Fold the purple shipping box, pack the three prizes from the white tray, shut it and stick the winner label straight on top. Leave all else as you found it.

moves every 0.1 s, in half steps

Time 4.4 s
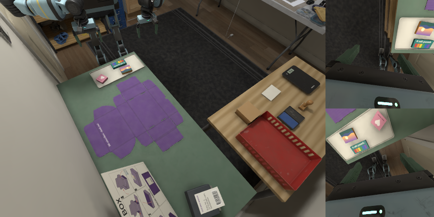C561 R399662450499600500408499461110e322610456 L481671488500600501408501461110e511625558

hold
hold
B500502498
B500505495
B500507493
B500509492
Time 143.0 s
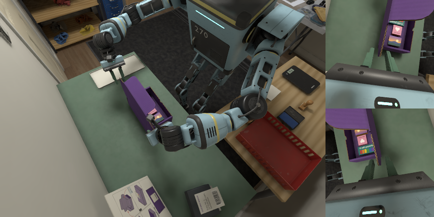C561 R450672385528583452415498447024e458637484 L495671317467583545583503556025e584624322

R500500500
hold
hold
hold
hold
R505502502500516500500 L505500502500486500500
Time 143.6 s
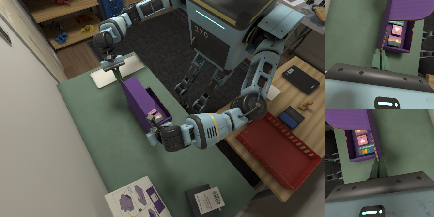C561 R450672385528583451415498448002e458637484 L495671317467583545582502557002e584623322

R511502505499532502500 L510500507501470503500e554504478
R515502507499536502500 L513500510501464503500
R516502507500536500500 L512500512501464503500
R515502505500536500500 L510500511502464501500
R515502505500536500500 L509500513502464501500
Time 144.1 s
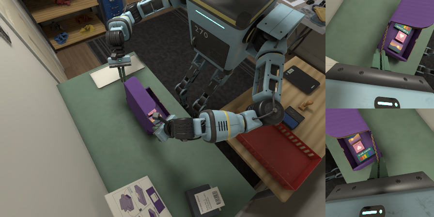C561 R454672386509582443402496479002e459639492 L498671320453582531559504581002e599625317

R516502503500534500500 L509500513501464503500
R516504503500534500500 L509500515501464503500
R515504500500536500500 L509500515501464503500
R515504500500536500500 L507500514502464501500
R515504500500536500500 L505500513502464501500e518494495
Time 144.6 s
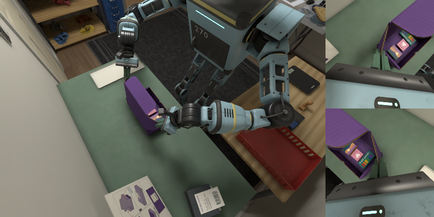C561 R458672386490580441401496512002e461643495 L501672323443581513529504596002e608625316

R515504500500536500500 L504502515501464503500e513494495
R514504498500536500500e506514481 L504502515503464503500
R513504495500536500500e507512475 L504500515504464502500
R513504495500536500500 L501500516504464502500
R513504495500536500500 L500502515504462502500
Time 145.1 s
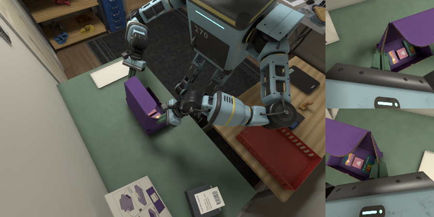C561 R462672385471579446410497544002e463647489 L501672328440580494495504600002e610625315

R513504495498536499500 L500502515504464502500
R511504494498536499500 L498502514502464501500
R510504493498536499500 L498502514502464501500
R510504492498536499500 L496502514504462502500
R509504491500536500500 L496502514503462503500
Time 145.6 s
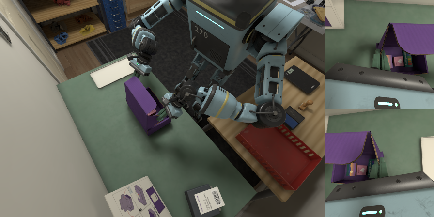C561 R466672383455578456429499571002e468653479 L501672332443578475462502592002e605630318

R509504491500536500500 L496502514503462503500
R509504491498538499500 L494500513504464502500
R508506493497536501500 L495502511503466503500e465512515
R511512501492522512500 L506510511496478514500e493518510
R515520511486508522500 L517518512487490523500e524528505
